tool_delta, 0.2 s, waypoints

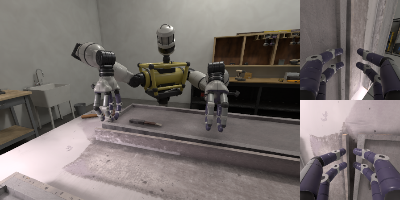R -253 344 796, -1 99 -15, 32 14 94, 25, tips 29 -26 234, 29 24 234, -29 24 234, -29 -24 233. L 312 339 647, -22 73 -65, -23 -68 -69, 50, tips 29 38 234, 29 -38 235, -29 -38 235, -29 38 235. Camera 488, -1 30 95, 100 3 0

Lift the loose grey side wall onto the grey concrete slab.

R524475512488504500505t500498501i500503501m500503501r500497501 L499503515501500500501t500500501i500500500m500500500r500500500
